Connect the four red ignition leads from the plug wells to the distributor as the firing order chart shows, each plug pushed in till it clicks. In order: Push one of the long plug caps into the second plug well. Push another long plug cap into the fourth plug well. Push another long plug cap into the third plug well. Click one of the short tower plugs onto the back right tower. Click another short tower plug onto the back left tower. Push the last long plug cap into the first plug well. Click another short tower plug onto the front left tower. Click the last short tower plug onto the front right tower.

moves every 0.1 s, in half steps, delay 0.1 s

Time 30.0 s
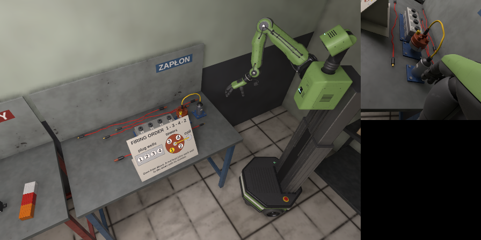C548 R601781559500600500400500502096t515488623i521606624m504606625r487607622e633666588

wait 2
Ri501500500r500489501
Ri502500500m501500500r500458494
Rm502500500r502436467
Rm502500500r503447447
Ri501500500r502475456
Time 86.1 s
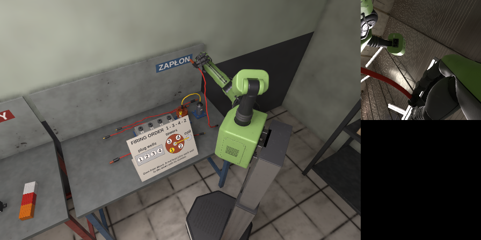C548 R524692526440485421564432465015t514531625i525561626m506561625r490543556e579739527

R490500498500498500500 B532502564
R496498498 B535502570
B537503573
B537503573
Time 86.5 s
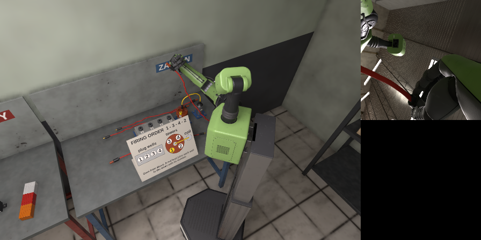C548 R488693519457485411569432478015t514531625i525561626m506561625r490543556e543740530

Rt503520493i497487495m500494497 B535503569
Rt503522493i497486495m500493497 B532502562
Rt503524491i497485494m500492496 B528502553
B523501543
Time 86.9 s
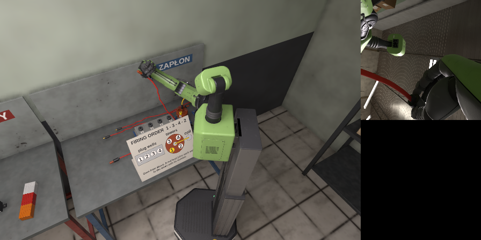C548 R451693503477485404572431493015t514531624i524560626m506561625r490543556e503740526

B516501531
Rt504517495i497489496m500495498 B508501516
R505498503500502500500t505519494i497488496m499494498
Rt505522492i497487495m499493497
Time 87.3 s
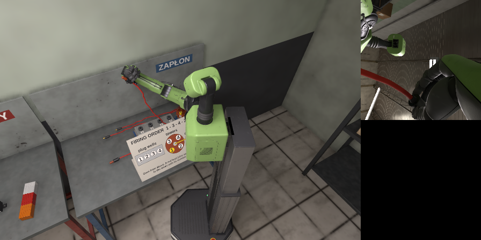C548 R435693493486485402573431501014t513531624i524560625m507561625r490543556e484740521

Rt505524492i498486495m499492497
Rm500491497
hold
hold
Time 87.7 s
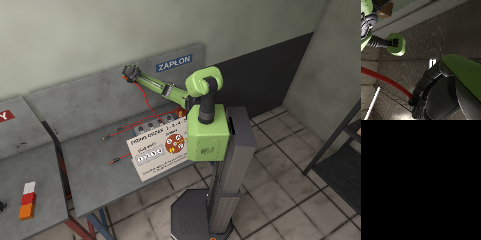C548 R436692494485485402573431500014t513531624i524560626m507561625r490543556e485739521

hold
hold
B500500500
hold
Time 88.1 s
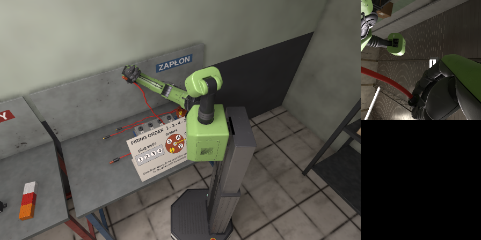C548 R436693494485485402573431500014t513531624i525560626m507561625r490543556e485739521

hold
R495510506501502494500
R489524519500506487500t506524491i496485494
R484538534500512478500
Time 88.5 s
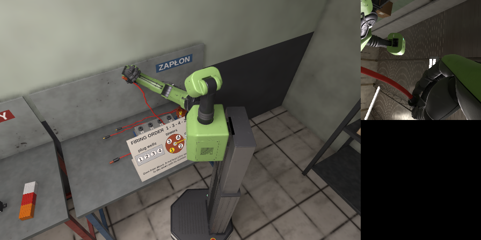C548 R435694495484485402570429499014t513531624i525560626m507561625r490543556e486740522

R481550544499514471500
R484558548500514467500t505520493i498487495m499494497
R487560547500514467500t505518494i499488496m499495498
R493560543501512465500t505520493m499494497
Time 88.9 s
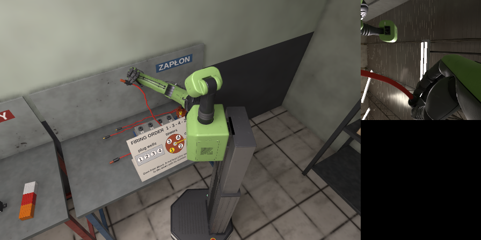C548 R431706505471490405552415493015t514531624i523560626m507561625r490543556e493741524

R497560539501510465500t505521493i498487496
R501562534501508465500t504518494i497489496m500495498
R504562529499506464500
R507560523499504464500
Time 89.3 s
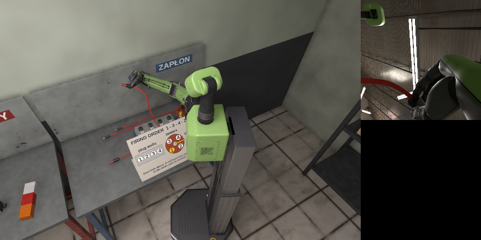C548 R430718512463498407531405490015t514531624i524561626m507561625r490543556e498741526

R509558518499502464500
R512558512498500463500
R515556510498498463500
R515554510497500465500
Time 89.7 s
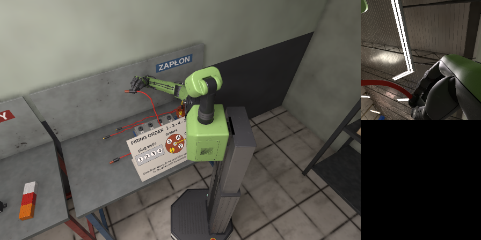C548 R432734517462507408500400492015t514531624i523561626m507561625r490543556e506743527

R514552507497500465500
R515552505498500463500
R515548505498500463500
R514546507499502464500
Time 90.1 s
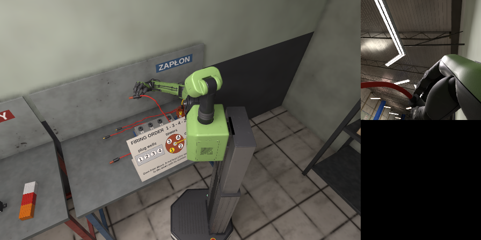C548 R435746519466515407473404495015t514531624i523561626m507561625r490543556e513744528

R514546507499504464500
R513544506499504464500
R510542507499504464500
R510542507500506462500
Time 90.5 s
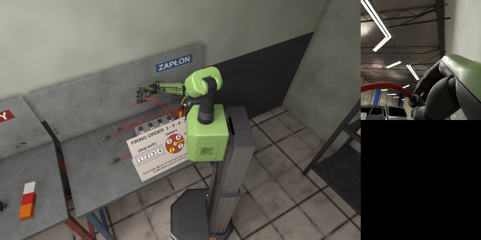C548 R438756520468523408448415497015t514531624i523561626m507561625r490543556e519742530

R510540507502506463500
R508538506501506465500t503518494i499489496
R505538504499508464500t503520494
R503538504499508464500t503518494
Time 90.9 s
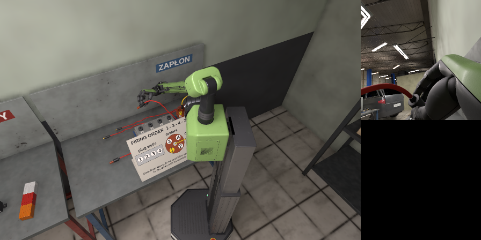C548 R440764522471530409429430499015t514531624i523561626m507561625r490543556e523739532

R503536504501508465500t504518494
R501534503501510465500t505520493i498488496m499493497
R500534500499510466500t506523492i498487495m499492497
R498534499499512466500t506524491
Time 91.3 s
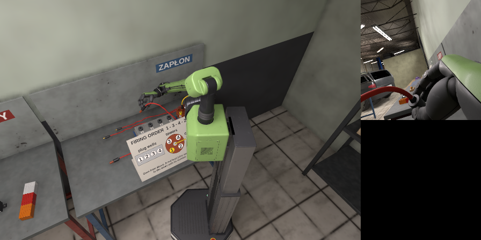C548 R441774522475538411411454506015t513531624i524560626m507561625r490543556e527733534

R498536499499512464500m499491496
R501536498501512465500
R501536498500514467500i497486495
R499536497500514467500
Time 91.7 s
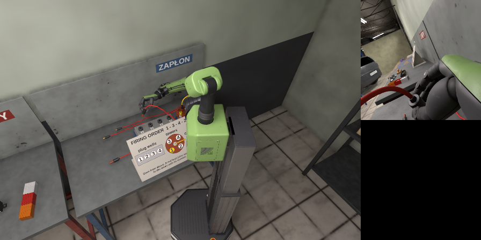C548 R441782522477543413403479514014t513531624i524560625m506561625r490543556e529728535

R502536496500516467500
R504534497499514471500
R504528497500514476500
R502522496501510480500t506523492m500492497
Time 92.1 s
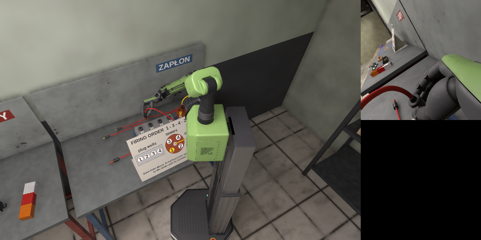C548 R441789522478547414403499524014t513531624i524560626m506561625r490543556e529725537

R504516497501508485500t506522493i498486495
R503510499t506518494i498488496m500494498
Rt505517495i498489496
R501500498501500498500
